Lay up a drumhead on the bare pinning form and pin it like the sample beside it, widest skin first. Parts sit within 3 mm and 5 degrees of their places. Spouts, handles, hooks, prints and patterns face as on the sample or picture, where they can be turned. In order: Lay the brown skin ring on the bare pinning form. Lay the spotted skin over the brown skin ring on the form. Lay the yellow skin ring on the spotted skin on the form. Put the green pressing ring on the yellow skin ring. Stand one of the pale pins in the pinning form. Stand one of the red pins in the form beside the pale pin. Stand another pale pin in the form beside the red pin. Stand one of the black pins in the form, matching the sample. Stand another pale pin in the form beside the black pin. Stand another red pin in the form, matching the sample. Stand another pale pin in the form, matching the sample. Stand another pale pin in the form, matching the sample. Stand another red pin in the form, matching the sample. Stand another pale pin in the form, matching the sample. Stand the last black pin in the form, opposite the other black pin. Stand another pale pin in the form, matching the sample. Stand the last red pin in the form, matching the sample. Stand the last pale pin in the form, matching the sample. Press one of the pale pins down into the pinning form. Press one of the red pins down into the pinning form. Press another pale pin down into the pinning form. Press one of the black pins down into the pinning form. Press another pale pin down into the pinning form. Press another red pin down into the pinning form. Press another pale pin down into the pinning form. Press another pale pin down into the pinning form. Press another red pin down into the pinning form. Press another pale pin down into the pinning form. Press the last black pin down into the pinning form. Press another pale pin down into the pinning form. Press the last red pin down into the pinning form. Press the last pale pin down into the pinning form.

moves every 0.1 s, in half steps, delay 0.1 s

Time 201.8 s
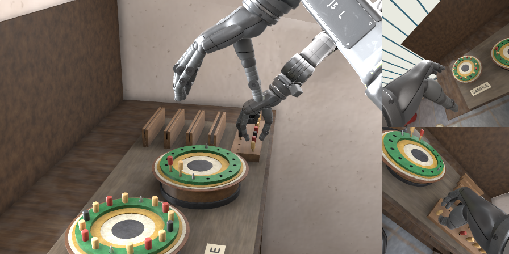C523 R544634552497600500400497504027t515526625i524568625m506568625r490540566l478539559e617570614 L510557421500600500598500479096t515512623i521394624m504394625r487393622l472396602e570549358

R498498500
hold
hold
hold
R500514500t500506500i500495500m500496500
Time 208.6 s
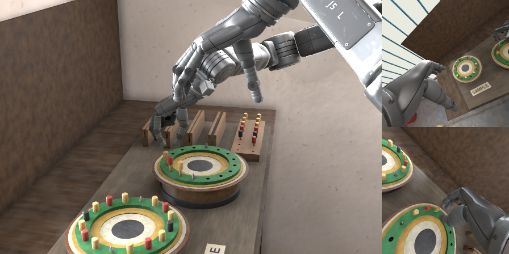C523 R488617512497600500400497504025t514527625i524566626m506569625r490541563l478540557e565576573 L510557420500600500598500479096t515512623i521394624m504394625r487393622l472396602e570549358

R571502587m500499500r500500502e559500589
R578510594r500500502l501500501e573502593
R580518598t501500500e583500591
R580520598r500499501e591492586
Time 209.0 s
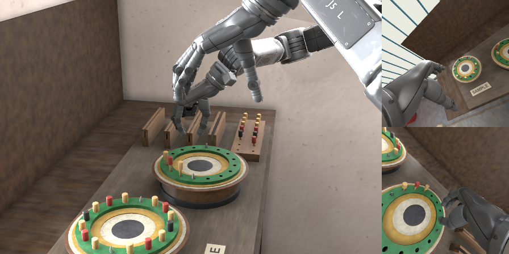C523 R503619531497600500400497504028t514525625i524568626m506568625r490541565l479539559e579576592 L510557421500600500598500479096t515512623i521394624m504394625r487393622l472396602e570549358

R582520600r500499501e598486581
R583518602e605476576
R582520600e609468570
R580520598e609458560
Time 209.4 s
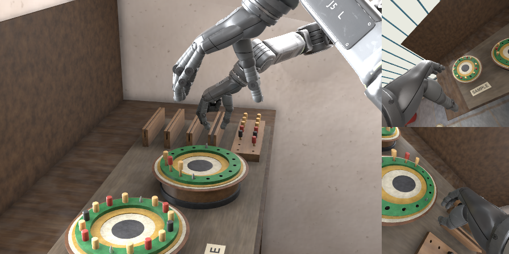C523 R520623552497600500400497504028t515525625i524568626m506568625r490540566l479539559e601571608 L510557420500600500598500479096t515512623i521394624m504394625r487393622l472396602e570549358

R577524592
R568524583
R553530565
R539534547
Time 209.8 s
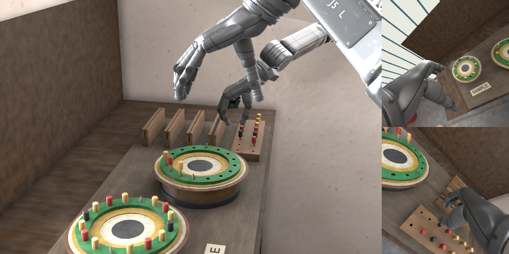C523 R534629569497600500400497504028t515525625i524568626m506568625r490540566l479539559e620563616 L510557421500600500598500479096t515512623i521394624m504394625r487393622l472396602e570549358

R522530529
R512522516
R507512507
hold
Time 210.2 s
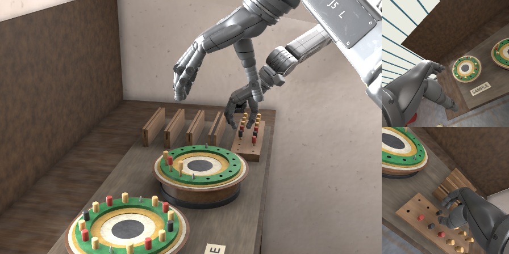C523 R537634573497600500400497504028t515525625i524568626m506568625r490540566l479539559e624561617 L510557421500600500598500479096t515512623i521394624m504394625r487393622l472396602e570549358

hold
R500498500
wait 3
R496500499
hold
hold
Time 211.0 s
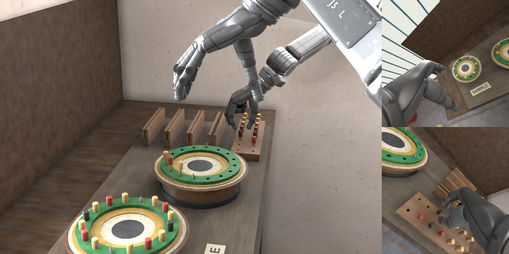C523 R537634573497600500400497504028t515525625i524568626m506568625r490540566l479539559e624562617 L510557421500600500598500479096t515512623i521394624m504394625r487393622l472396602e570549358

hold
R502512500t500505500i500496500m500497500
R502526500t500507500i500494500m500495500
R502526500i500494500
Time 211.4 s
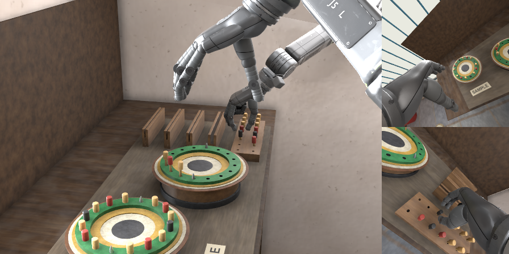C523 R537636573497600500400497504022t515529625i524565626m506566625r490540566l479539559e623563617 L510557421500600500598500479096t515512623i521394624m504394625r487393622l472396602e570549358

R500516500t500506500i500494500m500495500
Rt500506500i500494500m500495500
Rt500506500i500494500m500495500
Rt500506500i500494500m500495500
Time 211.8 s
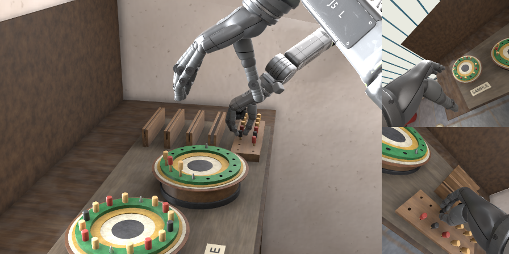C523 R537639573497600500400497504008t515536625i524558626m506560625r490540566l479539559e623564616 L510557421500600500598500479096t515512623i521394624m504394625r487393622l472396602e570549358

Rt500506499i500493499m500495500
R500500500t500504498i499498499m500499499
Rt500507497i499498498m500498498r500501498l500500499
Ri499500499r500500497l500500498
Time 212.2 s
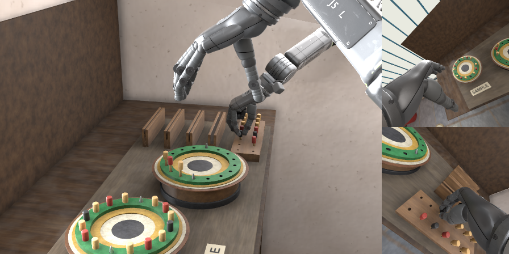C523 R537639573497600500400497504005t515537625i524555625m506559625r490540566l479539559e623564616 L510557421500600500598500479096t515512623i521394624m504394625r487393622l472396602e570549358

R500496500t501506498l500500497
R500486500t501504499i499498500r500500497
R500472500
R500454500
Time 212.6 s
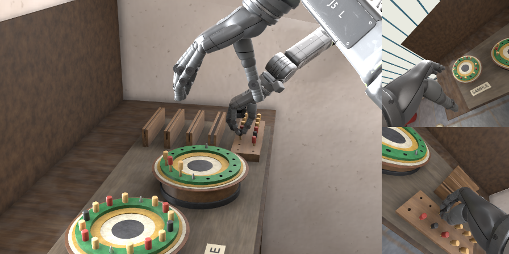C523 R537636573497600500400497504005t515538624i524556626m506559625r490540562l479539556e623563617 L510557421500600500598500479096t515512623i521394624m504394625r487393622l472396602e570549358

R495438497r500501499l500501499
R481432480
R464436461
R441444437e425524484
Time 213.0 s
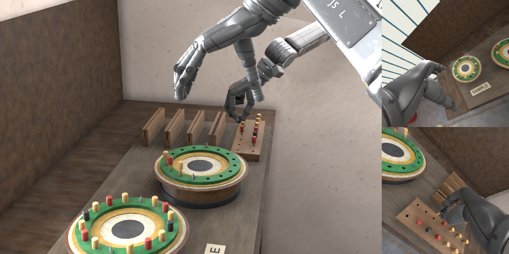C523 R533624569497600500400497504005t515537624i524556626m506559625r490541561l478540555e620561617 L511557421500600500598500479096t515512623i521394624m504394625r487393622l472396602e570549358

R425448422
R417456412
R415466411
R415478409
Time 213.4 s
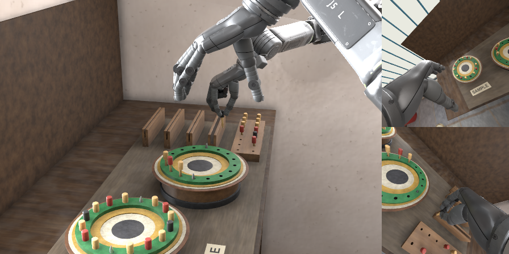C523 R517615552497600500400497504005t515537624i524556626m506559625r490541561l478540555e598569608 L510557421500600500598500479096t515512623i521394624m504394625r487393622l472396602e570549358

R412488405
R414494407e398516419
R415496409e405506414
R417498411e415504411
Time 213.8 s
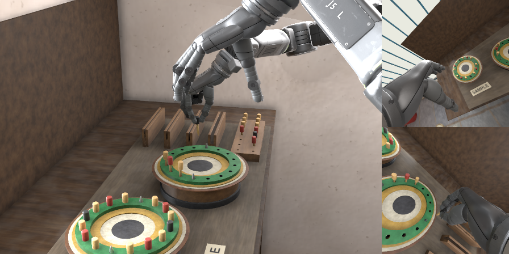C523 R499613532498600500400498504005t515538624i524556626m506559625r490541561l478540555e576573591 L510557420500600500598500479096t515512623i521394624m504394625r487393622l472396602e570549358

R424502416e429504411
R438512434e449504426
R455520454
R474522473
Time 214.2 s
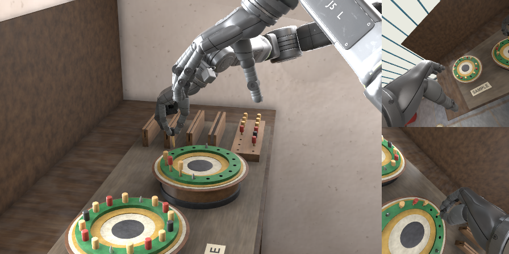C523 R485616517498600500400498504005t515538624i524556626m506559625r490541561l478540555e565573575 L510557420500600500598500479096t515512623i521394624m504394625r487393622l472396602e570549358

R488516487
R495508497
hold
hold
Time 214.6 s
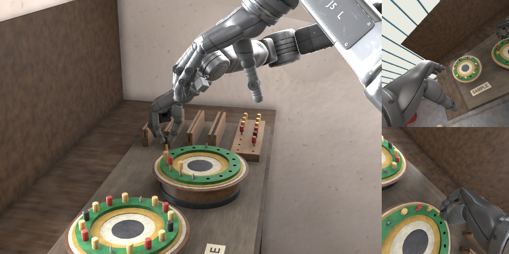C523 R483618515497600500400497504005t515537624i524556626m506559625r490541561l478540555e564574572 L510557420500600500598500479096t515512623i521394624m504394625r487393622l472396602e570549358

hold
Rt499504499i500497499
R504498501
R506498503
hold
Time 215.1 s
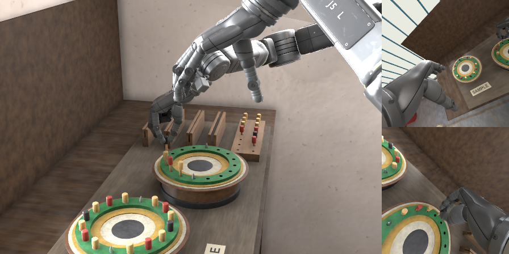C523 R483618515497600500400497504005t514537625i524555626m506559625r490541561l478540555e564575573 L510557420500600500598500479096t515512623i521394624m504394625r487393622l472396602e570549358

hold
hold
R500500502
R500504500498500502500
R500510500t501505499
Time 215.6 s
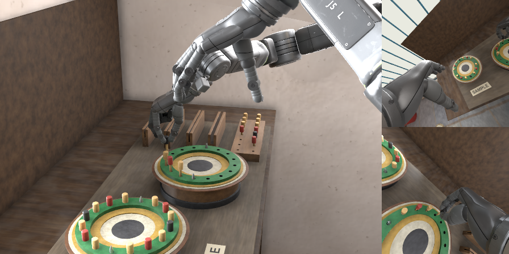C523 R483619515497600500400497504005t514537625i524555626m506559625r490541561l478540555e564575573 L510557420500600500598500479096t515512623i521394624m504394625r487393622l472396602e570549358

R502512500
R502516502
R502516502
R502518502
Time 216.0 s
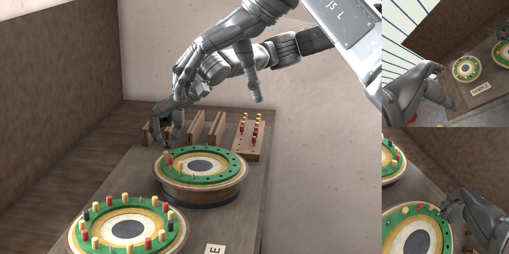C523 R483622515496600500400496504004t515537625i524555626m506559625r490541561l478540555e565577572 L510557420500600500598500479096t515512623i521394624m504394625r487393622l472396602e570549358

R502516500
hold
hold
hold
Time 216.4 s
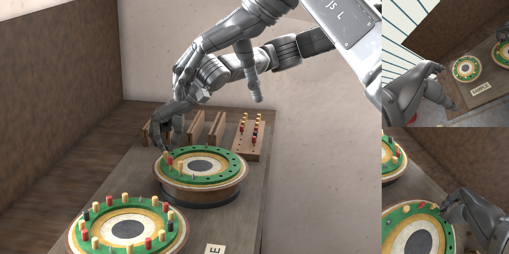C523 R483624515496600499400496504004t515537625i524555626m506559625r490541561l478540555e565578572 L510557420500600500598500479096t515512623i521394624m504394625r487393622l472396602e570549358

R502506502t501502499i500499499m500499499
R502510502t500501500i500499500m500499500
R502504502t500499500i500501500m500501500
R502490502t500498500i500502500m500502500
R503472504t500498500i500503500m500503500
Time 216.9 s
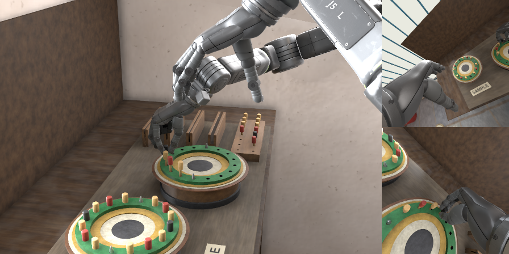C523 R483626515496600500400496504006t515536625i524555626m506560625r490541561l478540555e565578572 L510557420500600500598500479096t515512623i521394624m504394625r487393622l472396602e570549358

R503458506t500497500i500504500m500503500
R515456520t500491500i500510500m500508500r500500502l500500501
R531464538t500491499i500510500m500508500r500499503l500499503e516482542
R549478564m500505500l501499503e535486566
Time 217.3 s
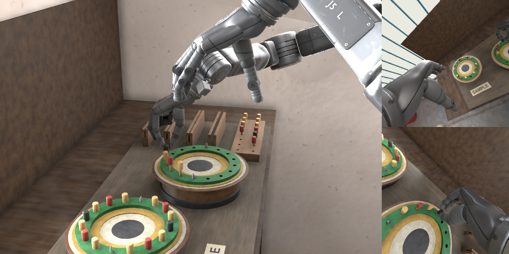C523 R485618517496600500400496504018t515531625i524562625m506566625r490541562l478540556e567575577 L510557420500600500598500479096t515512623i521394624m504394625r487393622l472396602e570549358

R564492586502500498500m501500500r500500502l501499503
R578508600i499501500m500499500r500500502
R581512606m500499500
R583518608
